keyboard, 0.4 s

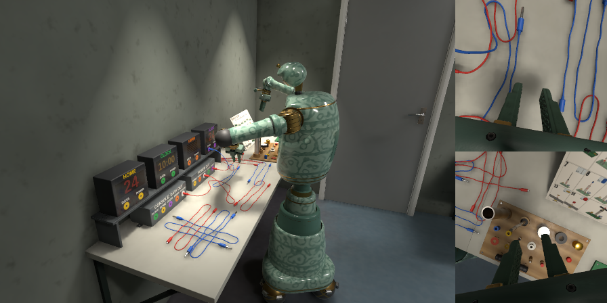R 258 398 2037, -24 97 -6, -23 0 97, 29. L 48 628 1552, 15 93 35, 92 0 -40, 26. Base. Camera 753, -1 34 94, 100 2 0

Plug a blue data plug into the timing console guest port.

L> a1 f8 w27
